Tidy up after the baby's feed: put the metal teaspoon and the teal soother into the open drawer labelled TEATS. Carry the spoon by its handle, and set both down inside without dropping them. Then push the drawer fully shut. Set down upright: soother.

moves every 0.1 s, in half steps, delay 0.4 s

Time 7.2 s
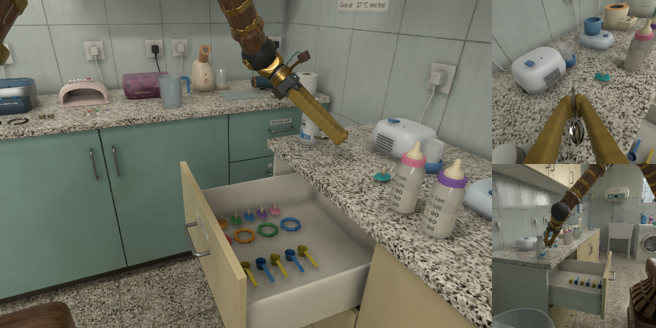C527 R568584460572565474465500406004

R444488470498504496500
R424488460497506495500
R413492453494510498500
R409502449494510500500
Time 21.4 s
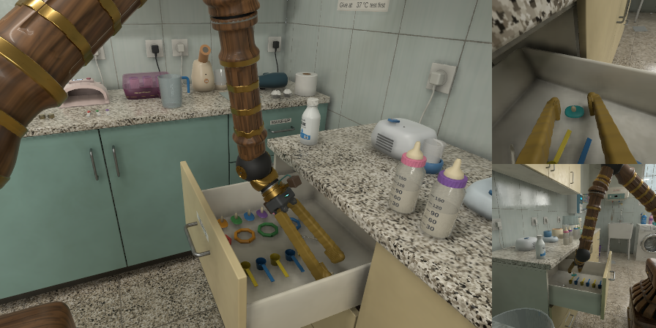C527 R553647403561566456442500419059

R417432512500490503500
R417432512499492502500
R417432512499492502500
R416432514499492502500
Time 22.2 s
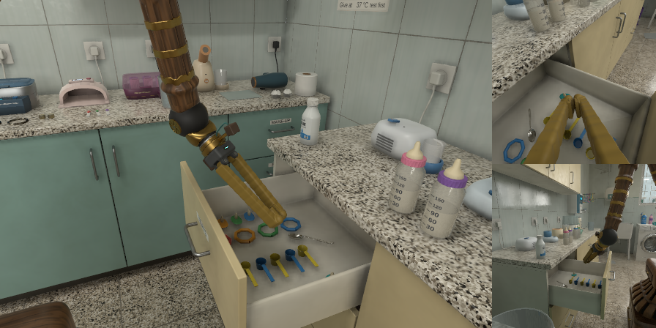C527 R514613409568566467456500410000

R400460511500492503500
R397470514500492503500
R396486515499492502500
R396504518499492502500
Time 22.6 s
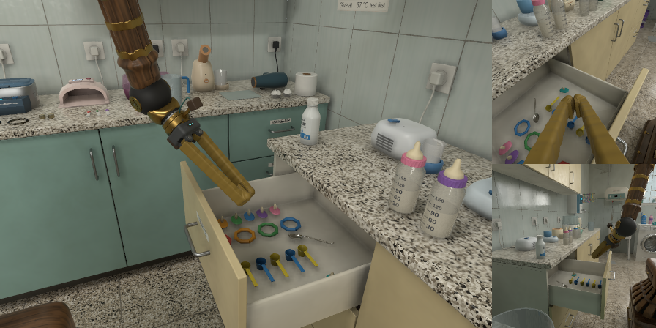C527 R494601412570566472463501407000

R404530525500492503500
R416554532499490504500
R436574537497490503500
R459586538500492503500
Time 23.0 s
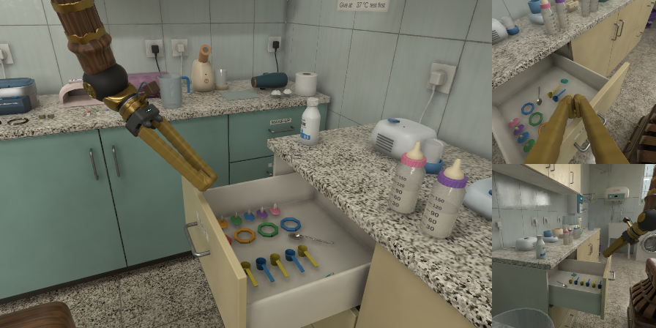C527 R474597415572566477469501405000

R488580535500494503500
R510564531500496503500
R527538524
R537514519502496501500
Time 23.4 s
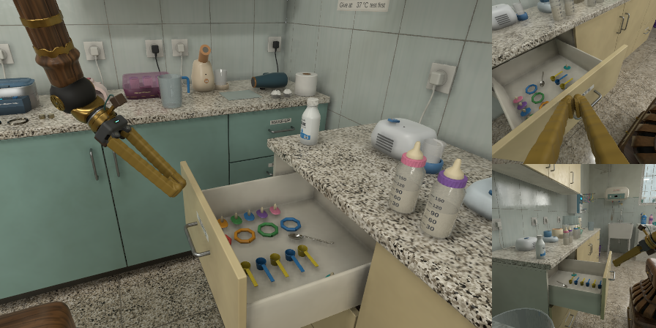C527 R456612423573566482477500403000

R545500518502494501500
R552498522502490501500
R568498528502488501500
R582500534500486500500
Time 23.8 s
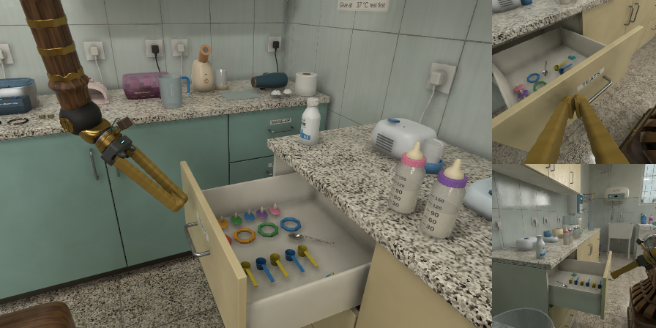C527 R460621428573566483478499402000

R592498538501484498500
R596498539501482498500
R596498539501482498500
R596500539501484498500
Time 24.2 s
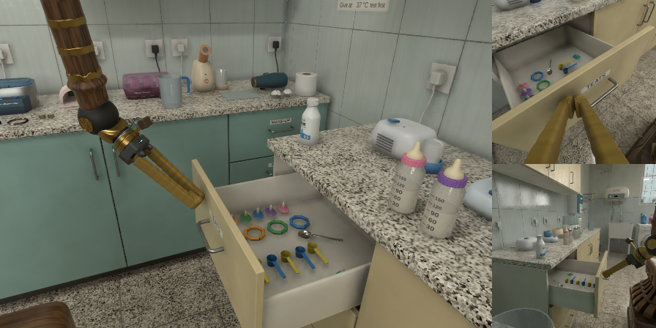C527 R474621433573567489486500401000

R596500539500484500500
R596500539498484499500
R593498539500488497500
R590498537501494498500
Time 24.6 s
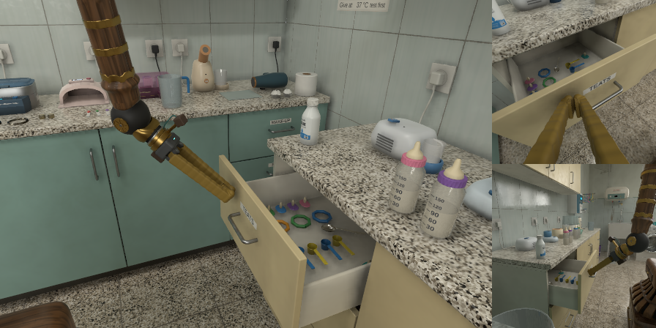C527 R498621443574567500500500400000

R580498533
R566498528
R547500520
R532500512
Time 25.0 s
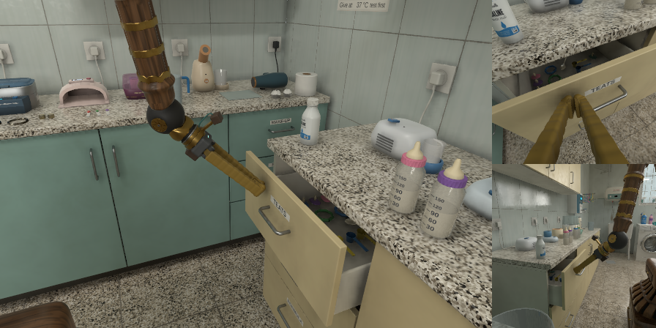C527 R516621450574567506508499400000

R520500507
R515498508
R507498504
hold
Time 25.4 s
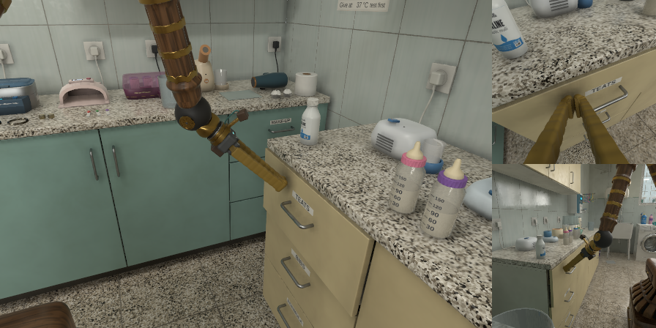C527 R530621456574567506509499400000

hold
R484496494501500498540
R462490485501500498540
R442482475500500500540
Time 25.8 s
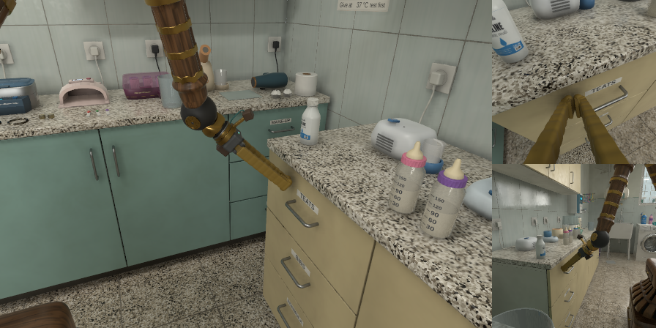C527 R531621457574567506509500400000

R429474469499500502540
R426464469500500500540
R432462472500500500540
R446466477499500502540
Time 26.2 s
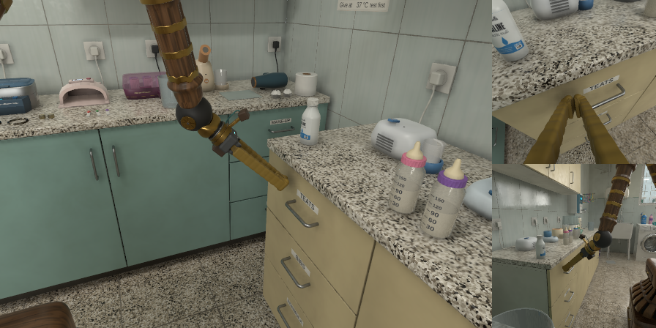C527 R525620454574567507509500400000

R462476483499502502540
R480488490499502502540
R494498495499500502540
R500500500499500502540
